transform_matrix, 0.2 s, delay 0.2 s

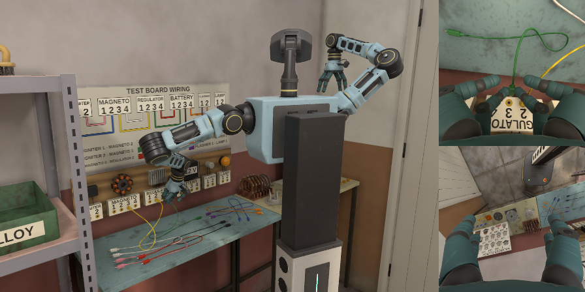R 267 -392 624, 0 0 -100, 0 100 0, 112, tips 19 -66 131, 19 66 131, -19 66 131, -19 -66 131. L 410 377 119, 32 15 -94, -43 90 0, 29, tips 19 23 109, 19 -23 109, -19 -11 133, -19 11 133. Base. Camera -946 686 692, 90 -37 -22, -38 -93 -1
right matrix: -1.000 0.000 -0.002 0.267 0.000 1.000 0.001 -0.392 0.002 0.001 -1.000 0.624; gripper: 0.112; thumb: 0.019 -0.066 0.131; index: 0.019 0.066 0.131; middle: -0.019 0.066 0.131; ring: -0.019 -0.066 0.131
left matrix: -0.844 -0.434 0.316 0.410 -0.408 0.901 0.148 0.377 -0.349 -0.004 -0.937 0.119; gripper: 0.029; thumb: 0.019 0.023 0.109; index: 0.019 -0.023 0.109; middle: -0.019 -0.011 0.133; ring: -0.019 0.011 0.133
base: 0.000 0.000 0.000

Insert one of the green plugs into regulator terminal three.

right matrix: -1.000 0.000 -0.002 0.266 0.000 1.000 0.001 -0.393 0.002 0.001 -1.000 0.624
left matrix: -0.843 -0.434 0.318 0.412 -0.407 0.901 0.151 0.379 -0.352 -0.002 -0.936 0.118; gripper: 0.030; index: 0.019 -0.024 0.109; middle: -0.019 0.006 0.125; ring: -0.019 -0.006 0.125
